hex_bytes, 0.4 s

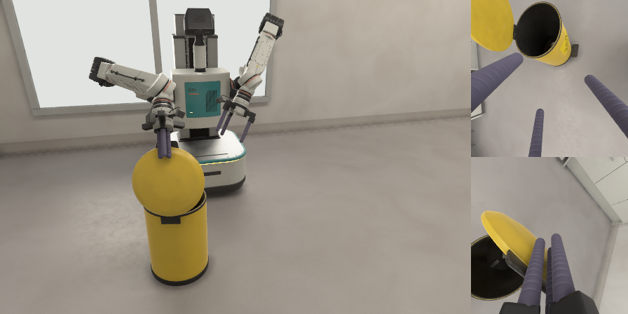R -227 443 940, 12 75 -65, 14 -66 -74, 15. L -28 486 1240, -38 83 -41, -35 28 89, 116. Camera 1027, 1 43 90, 100 -1 0

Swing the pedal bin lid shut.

88945F6D6800800800DF17FF8007FF800800800000
